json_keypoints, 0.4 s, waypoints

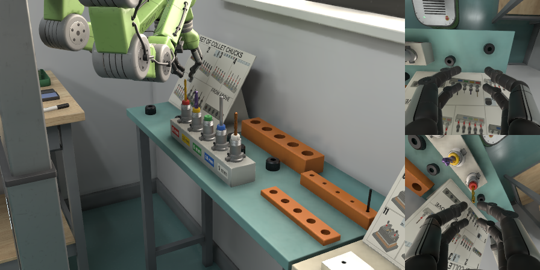R 435 218 231, 15 22 -96, -83 55 0, 16, tips 18 -16 147, 18 16 147, -18 16 146, -18 -16 146. L 442 423 187, 1 0 -100, 0 100 0, 42, tips 18 29 146, 18 -29 147, -18 -29 146, -18 29 146. Base. Camera -199 -1179 655, 41 83 -39, 89 -45 -1
{"right": {"points": [416.8, 191.3, 346.5, 449.6, 207.6, 230.8, 419.6, 227.4, 230.7], "thumb": [18.3, -16.0, 146.8], "index": [18.4, 15.9, 146.8], "middle": [-18.4, 15.7, 146.2], "ring": [-18.4, -15.5, 146.2]}, "left": {"points": [440.5, 423.6, 307.1, 441.4, 454.1, 187.0, 441.6, 392.1, 187.2], "thumb": [18.5, 29.2, 146.5], "index": [18.4, -28.8, 146.8], "middle": [-18.4, -28.8, 146.1], "ring": [-18.4, 28.6, 146.3]}, "base": [0.0, 0.0, 0.000]}

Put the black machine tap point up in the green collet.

{"right": {"points": [444.3, 123.5, 373.8, 475.6, 139.4, 257.6, 444.4, 158.1, 257.4], "thumb": [18.3, -15.4, 146.8], "index": [18.4, 16.2, 146.1], "middle": [-18.4, 15.4, 146.2], "ring": [-18.4, -15.7, 146.2]}, "left": {"points": [440.5, 423.7, 307.1, 441.5, 454.1, 187.0, 441.7, 392.4, 187.2], "thumb": [18.6, 29.5, 146.7], "index": [18.4, -28.7, 146.9], "middle": [-18.4, -28.1, 146.1], "ring": [-18.4, 28.7, 146.2]}, "base": [0.1, 0.2, 0.000]}
